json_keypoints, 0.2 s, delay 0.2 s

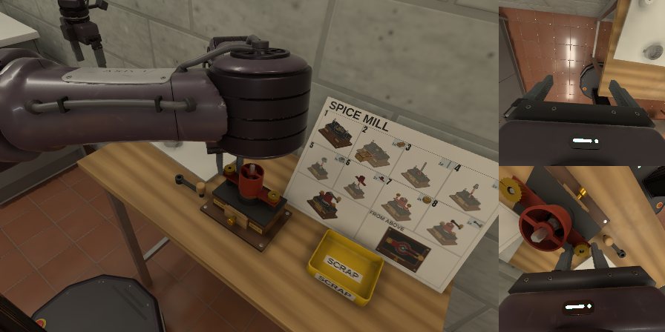R 450 -275 118, 0 0 -100, -76 66 0, 35. L 456 271 213, 0 0 -100, 0 -100 0, 110. Base. Camera 41 -599 625, 61 39 -69, 59 -80 7
{"right": {"points": [450.1, -275.7, 237.6, 471.4, -293.6, 117.6, 429.5, -257.3, 117.5]}, "left": {"points": [456.4, 271.1, 333.4, 456.2, 206.1, 213.4, 456.1, 336.1, 213.4]}, "base": [0.0, 0.0, 0.000]}

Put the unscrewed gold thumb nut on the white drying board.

{"right": {"points": [450.2, -276.0, 237.7, 458.8, -293.4, 117.7, 442.1, -258.7, 117.7]}, "left": {"points": [456.5, 271.1, 333.2, 456.4, 206.0, 213.3, 456.3, 336.0, 213.1]}, "base": [-0.1, 0.0, 0.000]}
